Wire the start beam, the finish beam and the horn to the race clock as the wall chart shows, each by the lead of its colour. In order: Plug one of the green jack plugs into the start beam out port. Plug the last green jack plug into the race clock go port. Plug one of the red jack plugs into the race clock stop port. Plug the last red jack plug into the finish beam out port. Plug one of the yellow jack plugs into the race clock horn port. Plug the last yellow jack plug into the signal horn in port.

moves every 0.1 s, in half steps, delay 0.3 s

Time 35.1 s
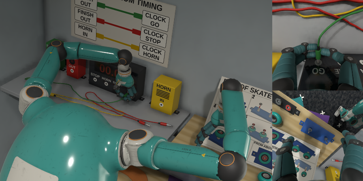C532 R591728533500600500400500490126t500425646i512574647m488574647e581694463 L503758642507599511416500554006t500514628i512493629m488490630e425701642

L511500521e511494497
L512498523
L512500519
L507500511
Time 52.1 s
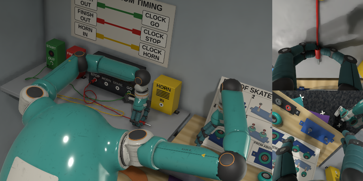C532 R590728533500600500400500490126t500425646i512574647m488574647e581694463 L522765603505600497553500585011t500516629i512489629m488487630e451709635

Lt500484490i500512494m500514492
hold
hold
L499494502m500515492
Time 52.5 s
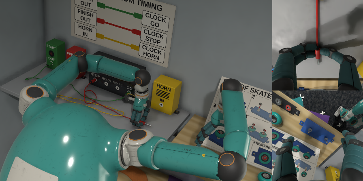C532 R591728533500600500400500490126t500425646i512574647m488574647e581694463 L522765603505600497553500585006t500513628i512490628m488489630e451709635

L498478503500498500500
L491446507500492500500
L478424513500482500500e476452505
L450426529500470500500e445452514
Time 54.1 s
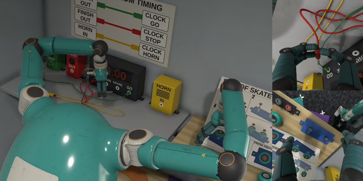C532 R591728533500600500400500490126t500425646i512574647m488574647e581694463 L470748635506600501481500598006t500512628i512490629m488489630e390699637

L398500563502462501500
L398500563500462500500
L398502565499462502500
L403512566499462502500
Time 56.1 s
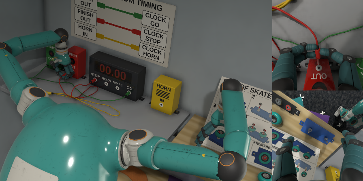C532 R591728533500600500400500490126t500425646i512574647m488574647e581694463 L425757679503600505418500558006t500512628i512490629m488489630e368701627

L508500514t500484490i500512494
hold
L502498504
hold
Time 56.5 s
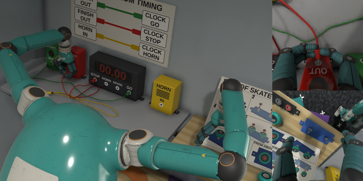C532 R591728533500600500400500490126t500425646i512574647m488574647e581694463 L428757684503600505418500557006t500513628i512490629m488489630e372702630

hold
L507500509
L511500516
L512500519
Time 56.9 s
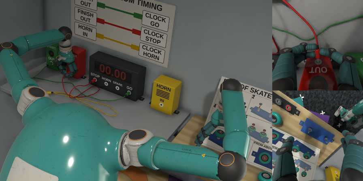C532 R590728533500600500400500490126t500425646i512574647m488574647e581694463 L428757685503600505418500557006t500512628i512490629m488489630e373702630

L514498520
L515498523
L515500525
hold
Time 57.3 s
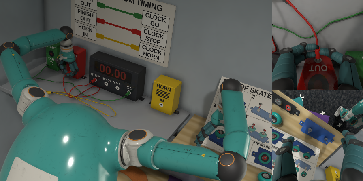C532 R590728532500600500400500490126t500425646i512574647m488574647e581694463 L429757687503600505418500557006t500512628i512490629m488489630e375703631

hold
hold
hold
L503498502
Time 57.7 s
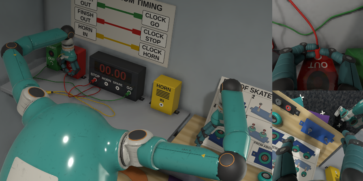C532 R590728532500600500400500490126t500425646i512574647m488574647e581694463 L430757689503600505418500557006t500512628i512490629m488489630e377703633

L500498496
L499500495
hold
hold
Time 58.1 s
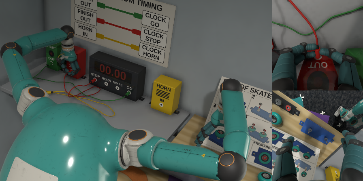C532 R590728533500600500400500490126t500425646i512574647m488574647e581694463 L430757689504600506418500557006t500512628i512490629m488489630e377703633

hold
hold
hold
L501498498i500513493m500516491
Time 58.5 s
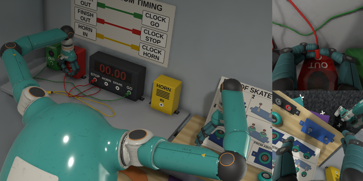C532 R591728533500600500400500490126t500425646i512574647m488574647e581694463 L430757689504600506418500557006t500512628i512490629m488489630e376703632

Lt500488492i500509495m500511494
Lt500499498i500498499m500500498
L499496497t500508501i500489501m500491500
L497486493t500510501i500487501m500489500
L492474486t500511501m500489500
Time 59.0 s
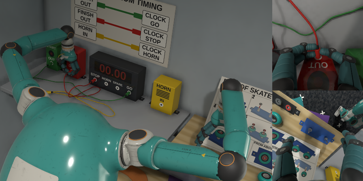C532 R591728533500600500400500490126t500425646i512574647m488574647e581694463 L430757689504600505418500557006t500513629i512490629m488489631e376703632

L482458468500492500500t500505500m500495500
L471448450500484500500i500499500
L464456432500468500500
L463472425498452499500
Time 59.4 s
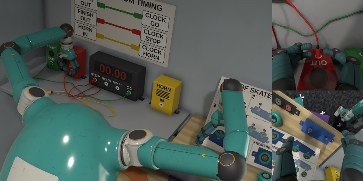C532 R591728533500600500400500490126t500425646i512574647m488574647e581694463 L429753686504600505417500556028t500523630i512478630m488478630e375702632

L474486434498442499500
L487498448498440499500
L493502456498440499500
L495502457498438499500
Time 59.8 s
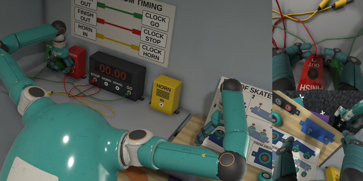C532 R591728533500600500400500490126t500425646i512574647m488574647e581694463 L422744672502600507405500531029t500524629i512478630m488478630e364698623

L495504457498438499500
L495504457498440499500
L496506460498440499500
L495510465498438499500
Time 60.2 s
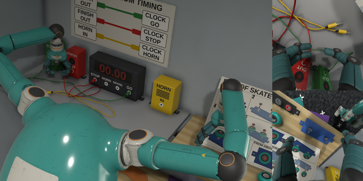C532 R591728533500600500400500490126t500425646i512574647m488574647e581694463 L420745662499600507401500486029t500524629i512478630m488478630e359697618

L496520467498438499500
L496528472498440499500
L497534477498440499500
L498534480498442499500
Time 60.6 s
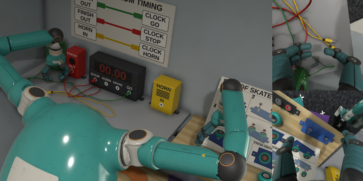C532 R591728533500600500400500490126t500425646i512574647m488574647e581694463 L419747654497600506418501443029t500524629i512478630m488478630e357696614

L499526483500456500500
L499516490500470500500
L499508495
L499504497498496499500
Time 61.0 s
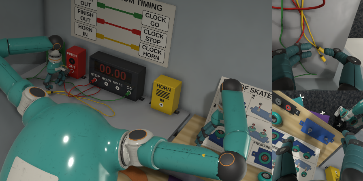C532 R591728533500600500400500490126t500425646i512574647m488574647e581694463 L419754648495600503449500414029t500524629i512478630m488478630e355696613

hold
L502500501500500500500
hold
L499500502500498500500
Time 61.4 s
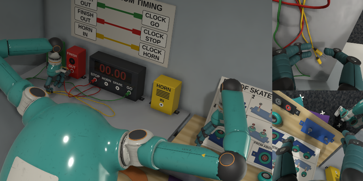C532 R591728533500600500400500490126t500425646i512574647m488574647e581694463 L418755647495600502458500409029t500524629i512478630m488478630e355696612

L496500502500490500500
L493500503500480500500
L490500506500466500500
L487500506500452500500
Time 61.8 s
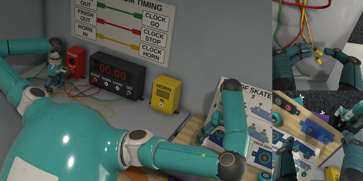C532 R591728533500600500400500490126t500425646i512574647m488574647e581694463 L418755647495600502459500409029t500524629i512478630m488478630e355696612

L484500507500446500500
L484500507500446500500
L484500507500446500500
L484500507500448500500
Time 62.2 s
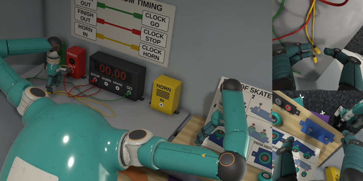C532 R591728533500600500400500490126t500425646i512574647m488574647e581694463 L416755648494600501487500401029t500524629i512478630m488478630e354696612

L487500506500458500500
L492500505500472500500
L497500501500488500500
hold
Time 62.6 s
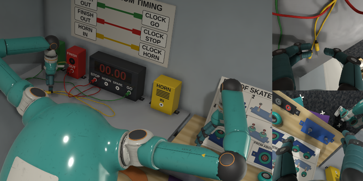C532 R591728533500600500400500490126t500425646i512574647m488574647e581694463 L413755650494600499526500403029t500524629i512478630m488478630e354695611

L500500500
hold
L500504500500500500500t500499500
L500520500500496500500t500496499i500502499m500502499
L500536500500492500500t500498500i500502500m500502500
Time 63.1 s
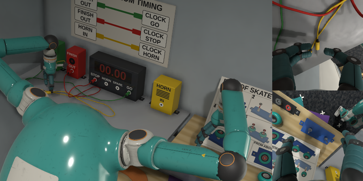C532 R591728533500600500400500490126t500425646i512574647m488574647e581694463 L412755650494600498534500406029t500524629i512478630m488478630e353695610

L500542500t500496499i500503499m500503499
L500540500500498500500t500493497i500506498m500506498
L500530500t500502501i500499501m500499501
L500518500t500503501i500499501m500499501
